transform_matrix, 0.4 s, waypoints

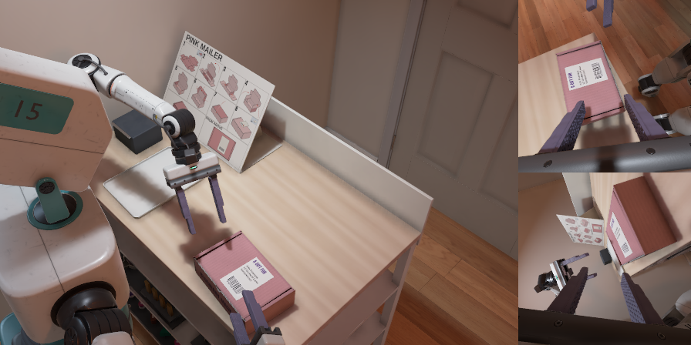R 355 -194 155, 24 95 -19, -50 -4 -87, 60. L 392 44 181, -4 -53 -85, -100 8 0, 70. Base. Camera 36 -798 1274, 36 60 -71, 86 -52 0
right matrix: 0.833 -0.498 0.241 0.355 -0.303 -0.045 0.952 -0.194 -0.463 -0.866 -0.188 0.155; gripper: 0.060
left matrix: -0.069 -0.997 -0.044 0.392 -0.845 0.082 -0.528 0.044 0.530 0.001 -0.848 0.181; gripper: 0.070
base: 0.000 0.000 0.000

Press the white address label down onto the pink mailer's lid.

done
